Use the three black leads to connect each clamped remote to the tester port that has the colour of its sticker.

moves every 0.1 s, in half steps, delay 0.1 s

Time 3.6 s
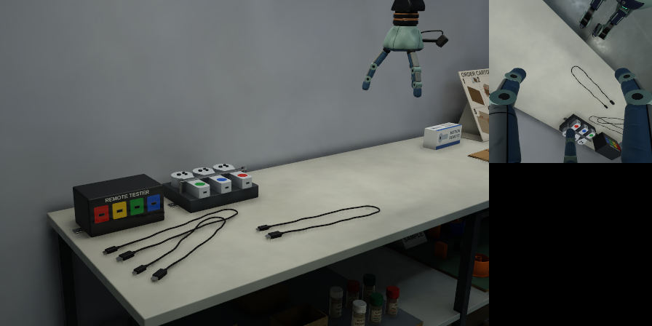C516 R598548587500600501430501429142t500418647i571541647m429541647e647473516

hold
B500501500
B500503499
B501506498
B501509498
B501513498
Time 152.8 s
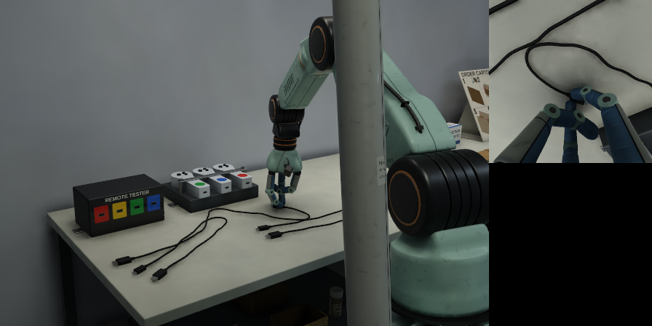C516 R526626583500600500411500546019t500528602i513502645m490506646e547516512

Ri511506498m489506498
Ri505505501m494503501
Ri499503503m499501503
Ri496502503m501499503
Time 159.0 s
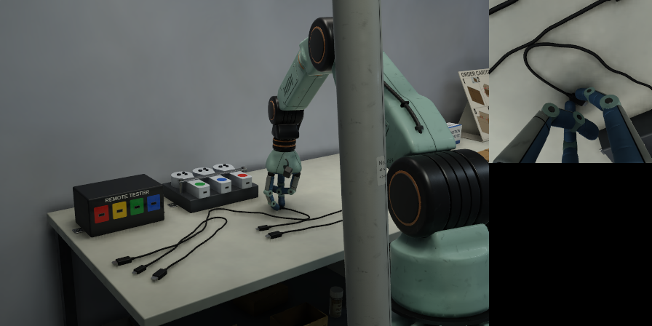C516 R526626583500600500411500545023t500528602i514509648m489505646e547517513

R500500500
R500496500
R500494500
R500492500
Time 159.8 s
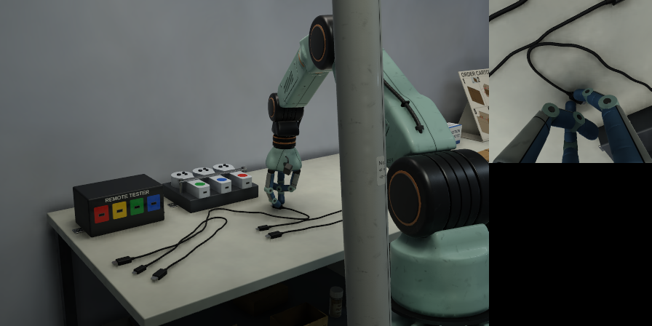C516 R526624582500600500411500545020t500528602i511506646m489507647e547516512

Ri502502501
Ri503503501m500499499
hold
Ri503502500m496502500
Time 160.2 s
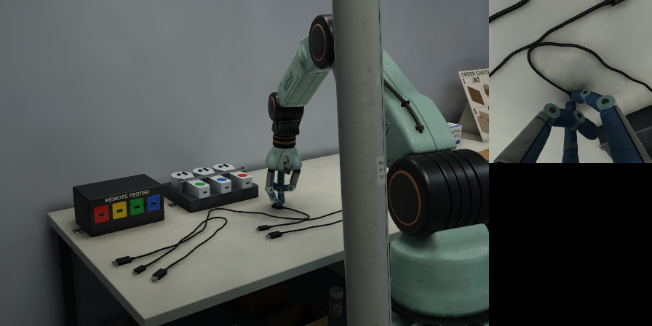C516 R526624582500600500411500545020t500528602i510505646m488507647e547516512

Ri507504500m494503500
hold
hold
hold
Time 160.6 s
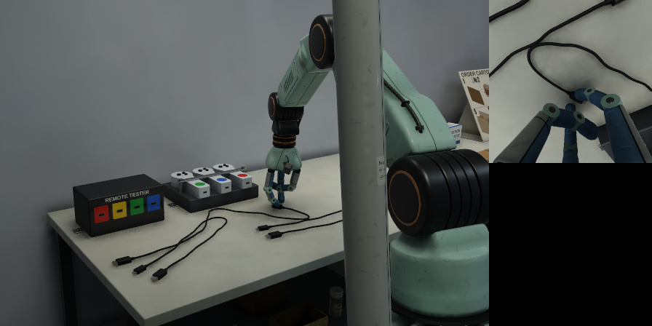C516 R526624582500600500411500545027t500528602i515509646m484509646e547516512

hold
hold
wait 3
R501504498500504500500
R501506498502506501500
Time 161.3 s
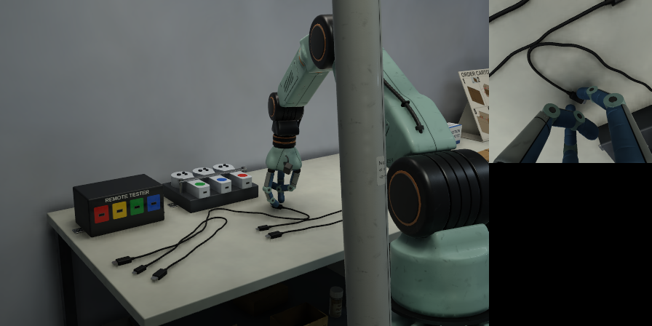C516 R526624582500600500411500546030t500528602i517510646m482510646e547516512

R499508497
R499508497
R499506497
R499504497
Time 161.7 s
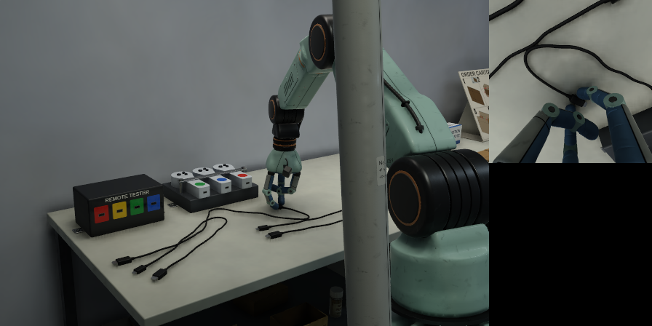C516 R526626582500600500412500548030t500528602i518510646m482510646e547516512

R497502496
R497500496
R497498496
R497498496
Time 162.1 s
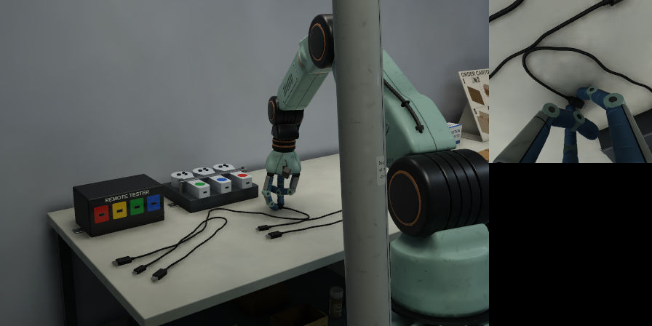C516 R525626581500600500412500548030t500528602i518510646m482510646e547515512

R498498495
R498498495
R498498495
R498500495
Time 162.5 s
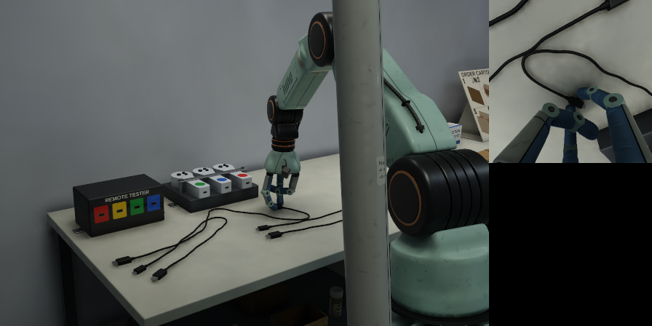C516 R525625580500600500412499548030t500528602i518510646m482510646e547514511

R496500496
R496500496
R498498495
R498498495
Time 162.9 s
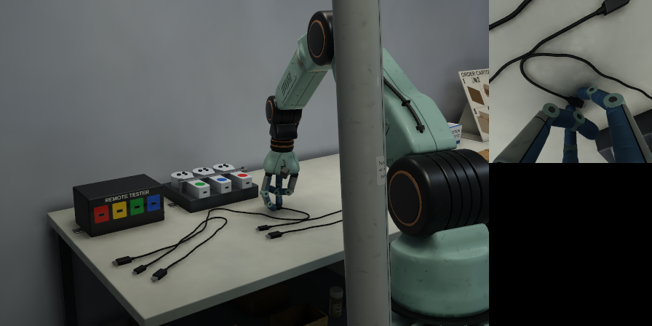C516 R524625579500600500412500547030t500528602i518510646m482510646e546514510

R498498495
R497498496
R496500496
R496500494
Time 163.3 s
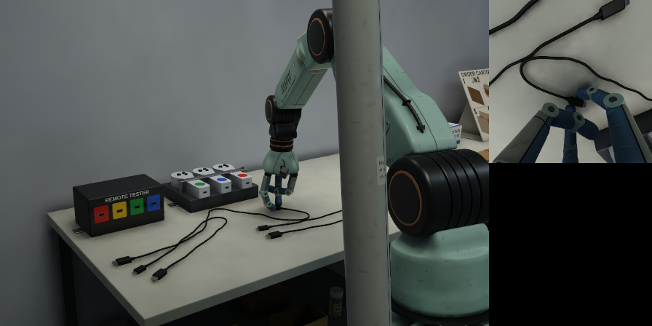C516 R523625578500600500412500548030t500528602i518510646m482510646e546513510

hold
hold
hold
R500496500498500499500
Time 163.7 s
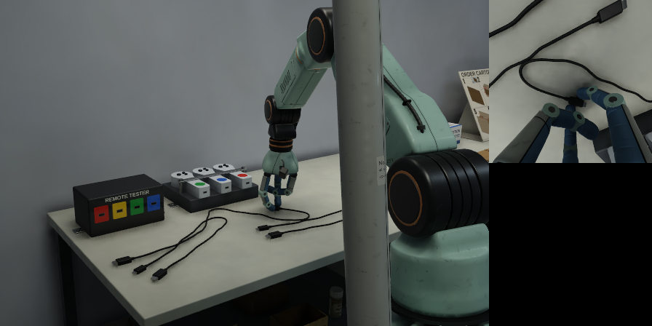C516 R523625577500600500412500548030t500528602i518510646m482510646e546512509

R502488501499498497500
R504486502496492494500
R506488501494484490500
R507494504493482487500
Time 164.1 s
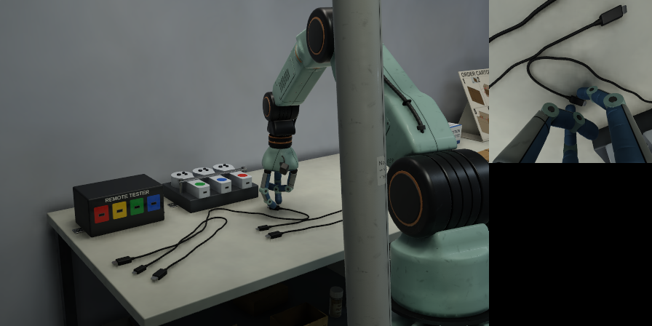C516 R524623577503600498410504544030t500528602i518510646m482510646e546512509

R509496505496482487500
R510496503496486489500
R510498503497490492500
hold
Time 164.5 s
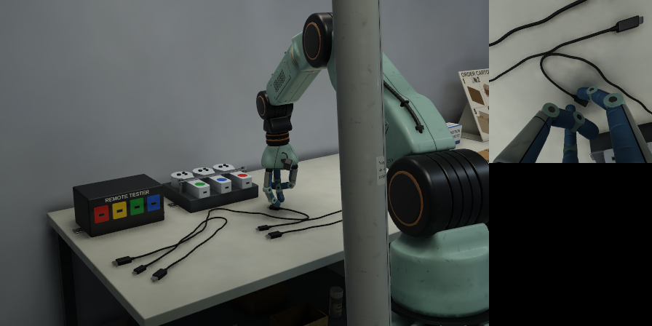C516 R526621578512599496406513532030t500528602i518510646m482510646e544515510

hold
hold
Rt500498506i503502501m497502501
Rt500481529i516509505m485509505
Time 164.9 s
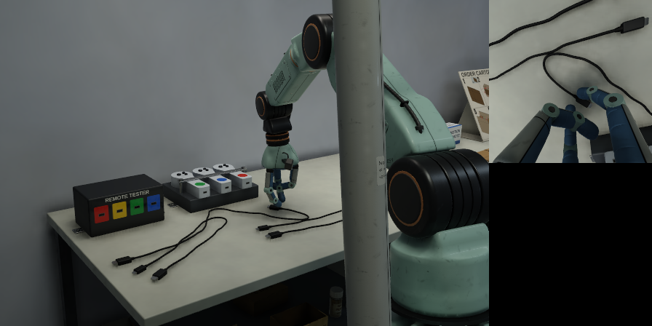C516 R526622578513599496406514531030t500528602i518510646m482510646e544515511

Rt500443547i535520505m466520505
Rt500410539i545526500m455526500
Rt500412515i538522495m461522495
Rt500446498
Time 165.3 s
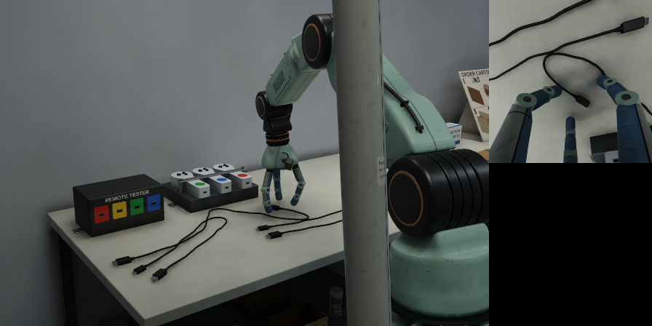C516 R526622578513599496406514531097t500458653i555532651m445532652e544515511

Rt500475494
hold
Ri502501500
hold
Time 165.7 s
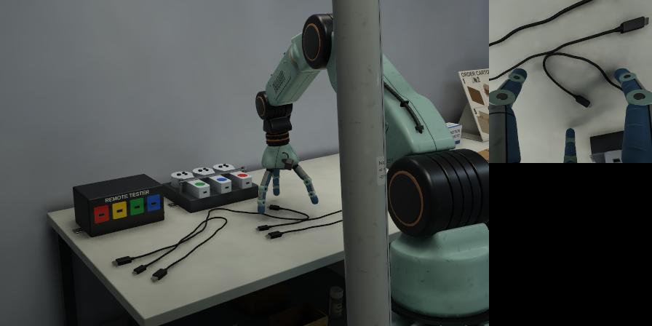C516 R526622578513599496406514531142t500419647i570540646m429541647e544515511

hold
Rt500512500i489494500m511494500
Rt500513500
Rt500511500i491495500m510495500
Rt500507499i491495499m509495499
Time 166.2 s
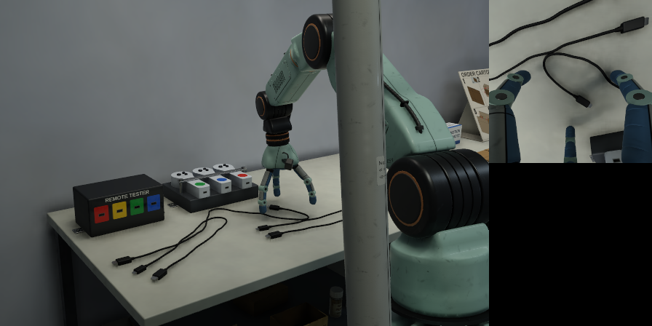C516 R526622578513599496406514531128t500428647i562536647m438536647e544515511

Rt500505500i491495500m510494500
Rt500505500i490495500m510494500
Rt500506500i490494500m511494500
Rt500507500i490494500m510494500
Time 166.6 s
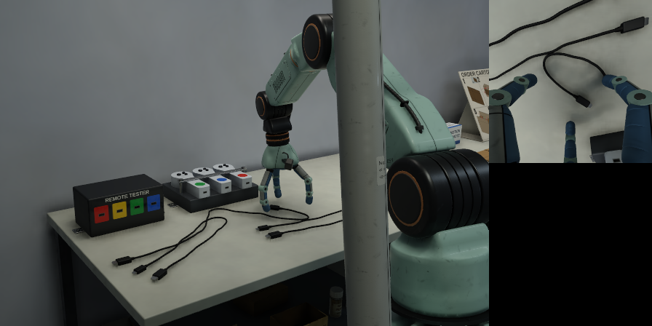C516 R526622578513599496406514531107t500436647i552530647m449530647e544515511

Rt500508500i490494500m510494500
Rt500508500i490494497m510494495
Rt500509500i490494493m510494491
Rt500509500i490494489m512493487
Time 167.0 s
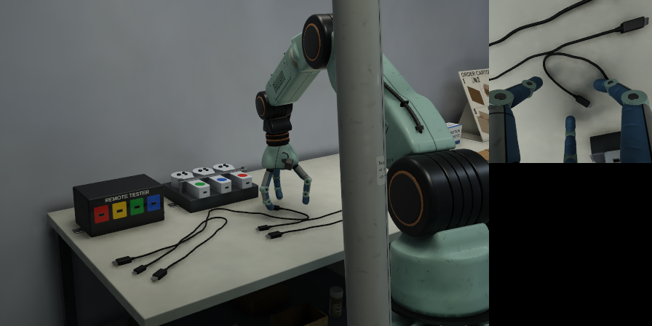C516 R526622578513599496406514531081t500445647i540523646m461522646e544515511

Rt500510498i489494489m510494491
Rt500512492i490494492m510494494
Rt500512489i490494496m509495498
Rt500512489i492495499m510494499
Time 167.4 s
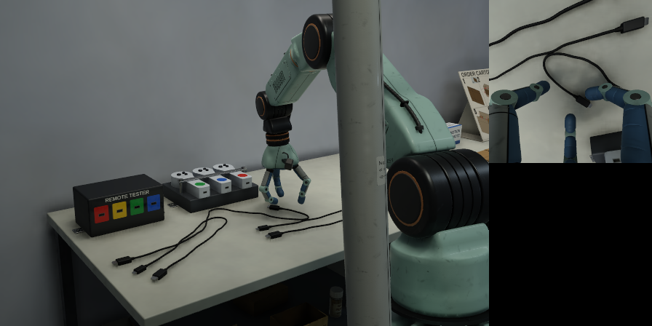C516 R526622578513599496406514531052t500458644i527515634m475514633e544515511

Rt500510493i495497500m505498500
Rt500508497i496498500m504498500
Rt500506499i496498500m502499500
Rt500505500
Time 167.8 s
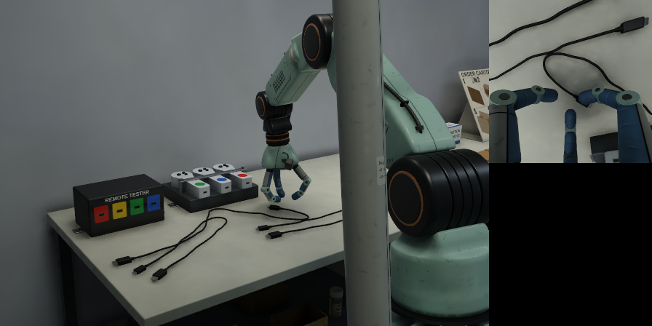C516 R526622578513599496406514531030t500472633i519511633m483510633e544515511

Rt500504500m501499500
Rt500504498i497498498m503498498
Rt500511494i487493491m513492491
Rt500503499i497498498m503498498
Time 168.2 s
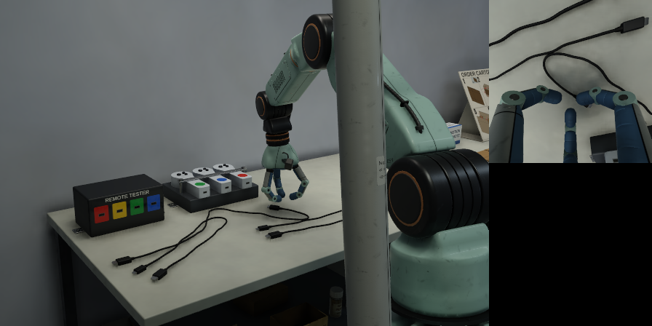C516 R526622578513599496406514531023t500478632i516509632m485509632e544515511

Rt500509496i489493493m511494493
Rt500498503i507504505m493504505
hold
hold
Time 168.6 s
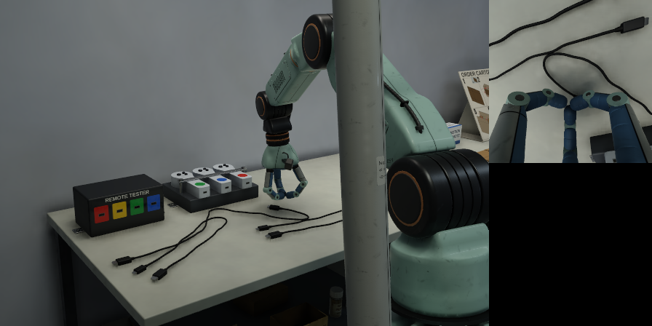C516 R526622578513599496406514531005t500486629i508504628m493504627e544515511

hold
Rt500500501
hold
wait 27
R500504500
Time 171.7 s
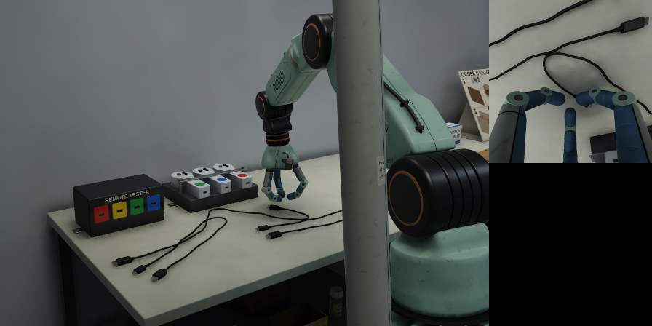C516 R526622578513599496406514531019t500482633i515509633m485508632e544515511

R500510500500502500500
R502514501500504500500
R502514501500506500500
R500516500500506500500
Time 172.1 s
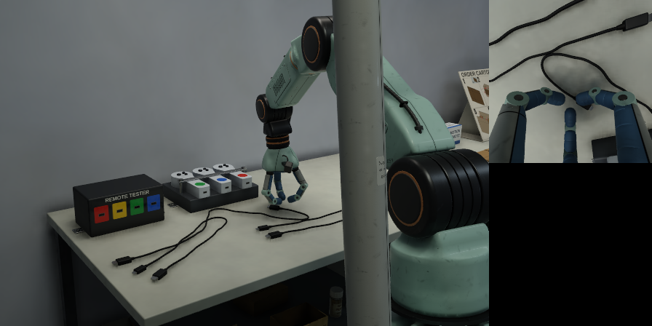C516 R527624578513599495407514533019t500482633i515509633m485508632e544516511

R500516500500504500500
R499514502500504500500
R499510502
R500506500
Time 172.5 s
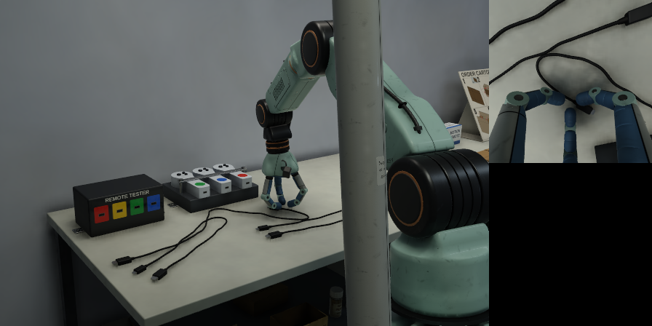C516 R527627579513599495408514536019t500482633i515509633m485508632e544519512

hold
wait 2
R500502500
R501504503500498500500
R500506504500496500500
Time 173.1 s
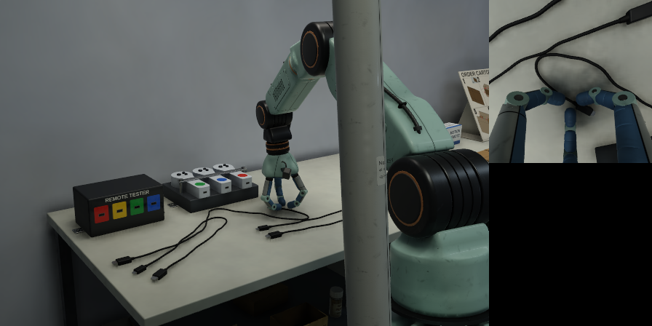C516 R527628579513599495408514536019t500482633i515509633m485508632e543519513

R500508504
R499508502500498500500
hold
R500504500
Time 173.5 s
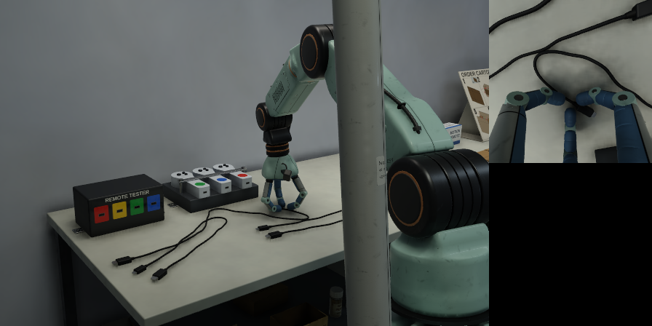C516 R527629579513599495407514534019t500482633i515509633m485508632e543520513

hold
R500504500
hold
R500504500
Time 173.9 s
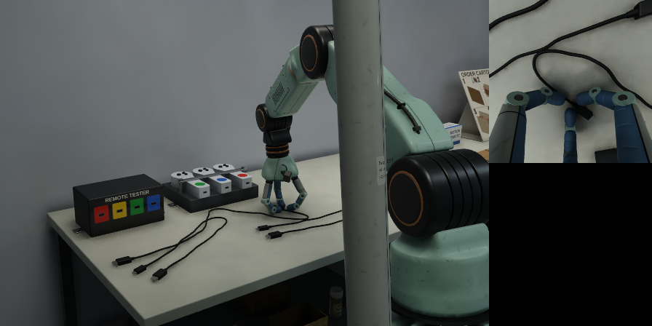C516 R527630579513599495407514534019t500482633i515509633m485508632e543521514

R500504500
R500500500
hold
hold
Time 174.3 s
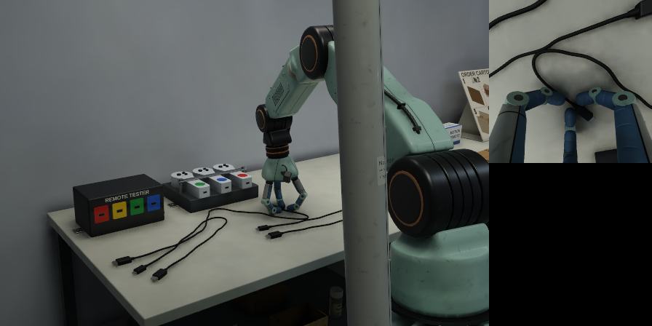C516 R527630579513599495407514534019t500482633i515509633m485508632e543521514

hold
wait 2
Rt500502500i498499500m502499500
Rt500505500i496497500m504498500
Rt500505500m504498500
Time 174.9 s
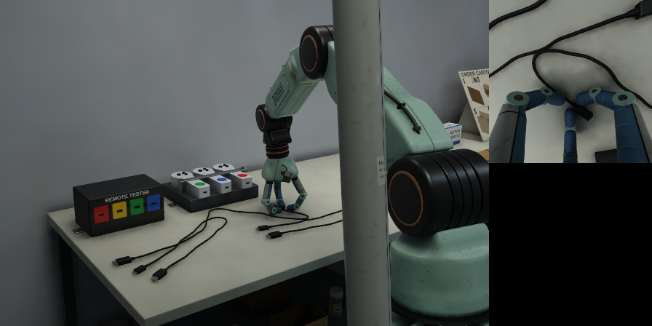C516 R527630579513599495407514534019t500483633i515509633m485508633e543521514

Rt500504500i496497500m504498500
Rt500504500i495498500m504498500
Rt500504500i495498500m504498500
Rt500504500i495498500m505497500
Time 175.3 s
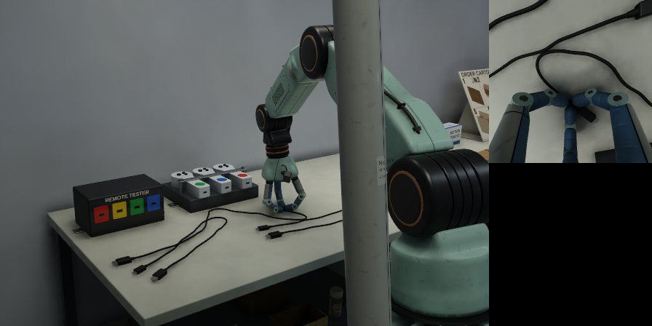C516 R527630579513599495407514534007t500488632i510506633m490506633e543521514

Rt500504501i495497500m505497500
Rt500504501i495497500m505497500
Rt500499500i494496499m506497499
Rt500508494i489493491m511494491
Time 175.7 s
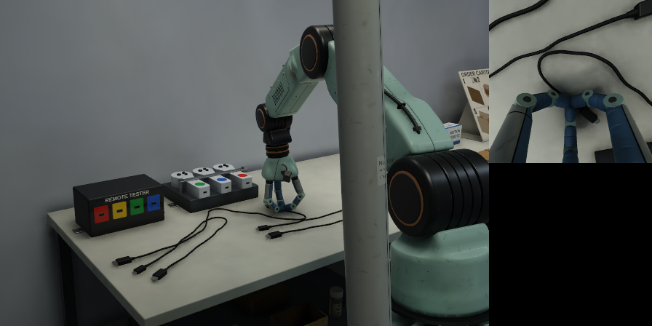C516 R527630579513599495407514534001t500491634i507504635m493504635e543521513

Rt500518485i478487476m523487476
Rt500524478i470484461m530484461
Rt500524477i469484460m531484460
hold
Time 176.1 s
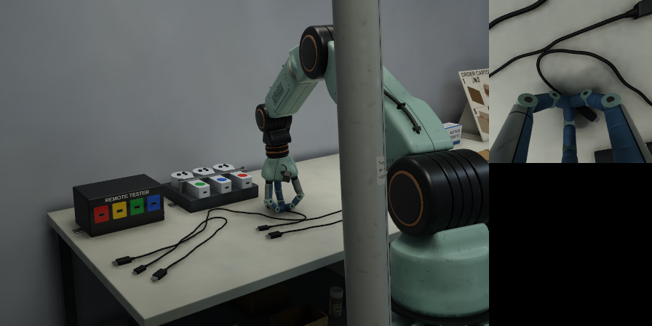C516 R526630579513599495407514534000t500494633i507502634m493502634e543521513

hold
hold
hold
hold
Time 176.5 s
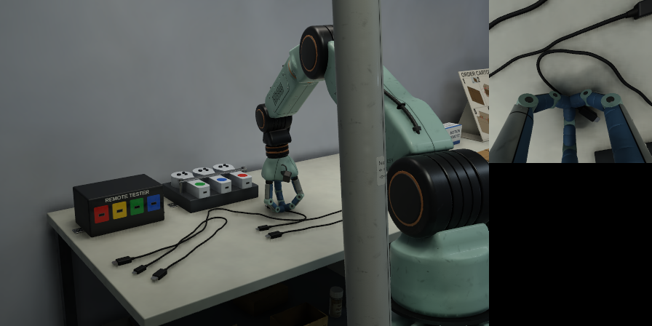C516 R526630579513599495407514534000t500494633i507502634m493502634e543521514

hold
R500498500
R500492500
R500486500t500523477
R500482500
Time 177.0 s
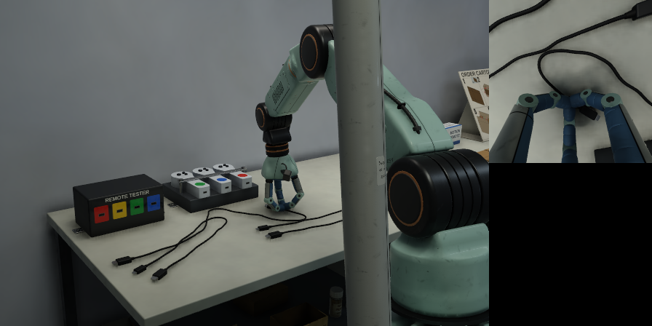C516 R526629579513599495407514534000t500494633i507502634m493502634e543520513

R500482500
R502480501
R502482501
R500486500
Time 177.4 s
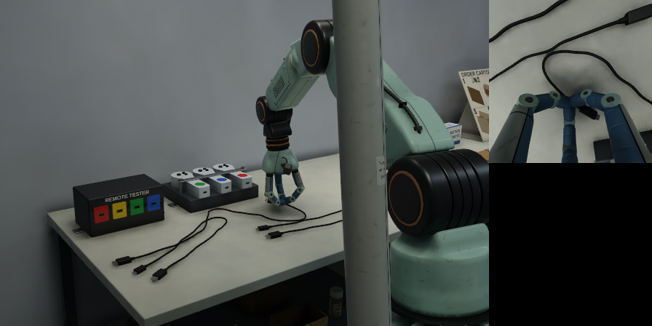C516 R527624580513599495407514534000t500494633i507502634m493502634e544518512

hold
hold
R500500500
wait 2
R506498510500508500500
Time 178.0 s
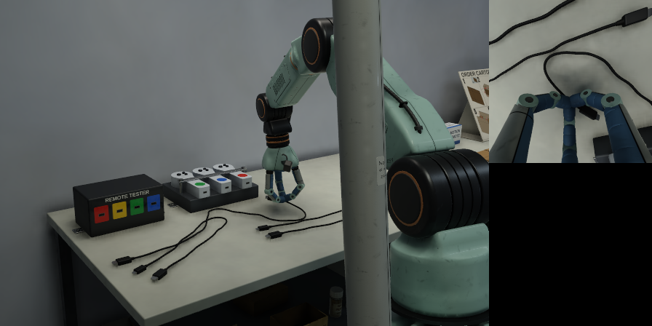C516 R527623579513599495407514534000t500494633i507502634m493502634e544517512

R513496518500518500500
R518496522500530500500
R521496524500540500500
R524498523500546500500
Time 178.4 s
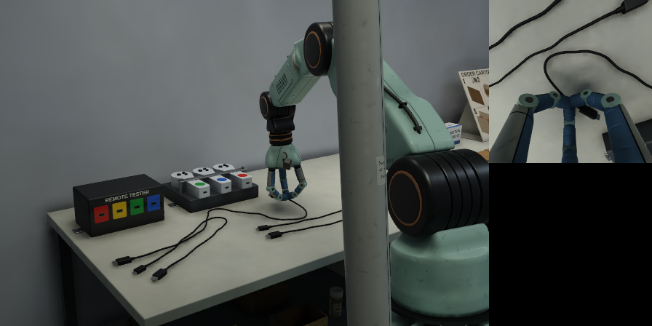C516 R529622583512599493412514546000t500494633i507502634m493502634e545520514

R526498520500550500500
R524496514500550500500
R523498512500550500500
R521498511500552500500
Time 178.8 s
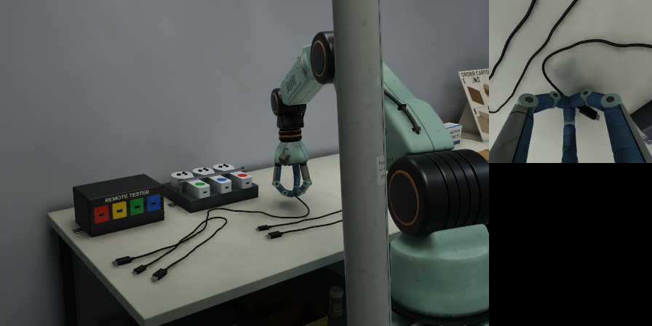C516 R534622587509599489435514575000t500494633i507502634m493502634e549524517

R521498508500552500500
R520498505500550500500
R521498504500550500500
R520500501500550500500
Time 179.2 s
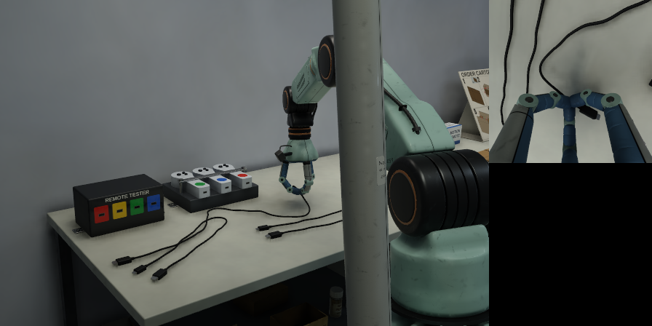C516 R539621589504599487469514594000t500494633i507502634m493502634e553525519

R520500501500552500500
R520498501500552500500
R518498500500550500500
R521500499500552500500
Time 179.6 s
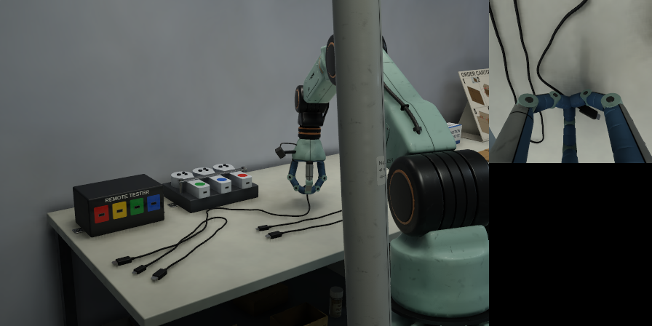C516 R543621589499599486508514599000t500494633i507502634m493502634e557524519

R520500497500552500500
R518498496500550500500
R518498496500550500500
R518500496500552500500
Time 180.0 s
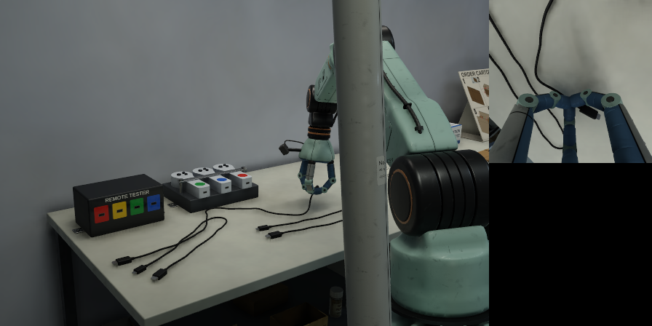C516 R547621588494599487545514588000t500494633i507502634m493502634e560521518

R519500494500552500500
R520500492500550500500
R520500492500550500500
R520498492500550500500
